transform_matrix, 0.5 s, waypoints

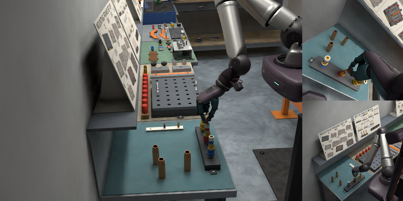R 390 39 137, 0 0 -100, 100 -7 0, 0, tips 9 39 124, 21 54 126, 6 44 69, -10 40 62, -21 40 56. Base. Camera 650 1075 753, -5 -89 -45, -100 8 -6
matrix: 0.070 0.998 0.002 0.390 0.998 -0.070 0.002 0.039 0.002 0.002 -1.000 0.137; gripper: 0.000; thumb: 0.009 0.039 0.124; index: 0.021 0.054 0.126; middle: 0.006 0.044 0.069; ring: -0.010 0.040 0.062; little: -0.021 0.040 0.056
base: 0.000 0.000 0.000

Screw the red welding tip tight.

matrix: 0.066 0.998 0.000 0.390 0.998 -0.066 0.000 0.039 0.000 0.000 -1.000 0.138; thumb: 0.017 0.042 0.123; index: 0.017 0.051 0.124
